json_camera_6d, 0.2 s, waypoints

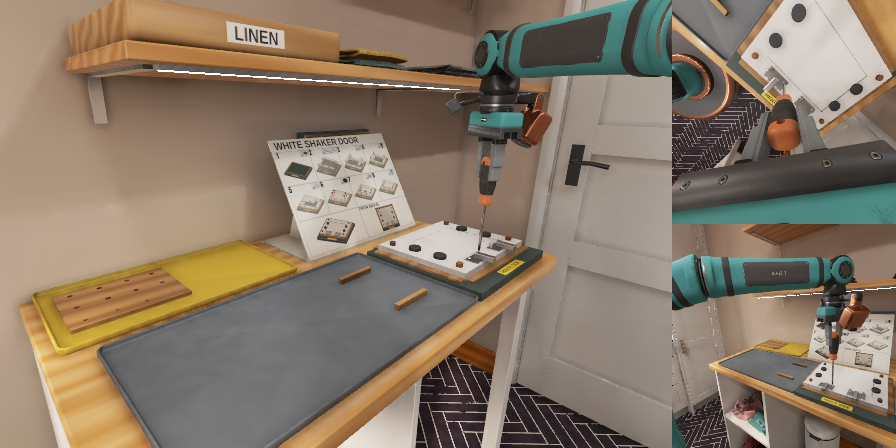R 312 -104 791, -1 95 30, -21 -29 93, 31. Base. Camera 352, 1 -95 -30
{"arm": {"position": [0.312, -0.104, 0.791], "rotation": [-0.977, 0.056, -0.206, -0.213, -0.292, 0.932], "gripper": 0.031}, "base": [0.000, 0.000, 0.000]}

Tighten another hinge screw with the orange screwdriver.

{"arm": {"position": [0.313, -0.104, 0.791], "rotation": [-0.632, 0.230, -0.740, -0.775, -0.202, 0.599], "gripper": 0.026}, "base": [0.000, 0.000, 0.000]}
